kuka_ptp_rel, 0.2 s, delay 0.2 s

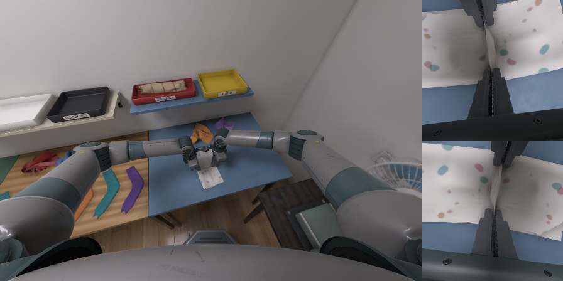R joints 60 18 -96 81 70 -64 -41, 560 -15 18, -5 17 -98, 95 30 0, 4. L joints 55 29 -91 95 57 -66 -2, 533 78 19, 4 -17 -99, -96 -29 0, 4. Torso joints 869. Base. Head 0 52. Camera 132 0 807, 62 0 -79, 0 -100 0

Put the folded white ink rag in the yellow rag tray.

R: PTP_REL {A1 1.42, A2 0.84, A3 0.61, A4 2.58, A5 0.67, A6 -1.67, A7 1.22}
R: GRIP(0.0)
L: PTP_REL {A1 1.64, A2 0.75, A3 0.13, A4 2.56, A5 1.07, A6 -1.55, A7 1.23}
L: GRIP(0.2)
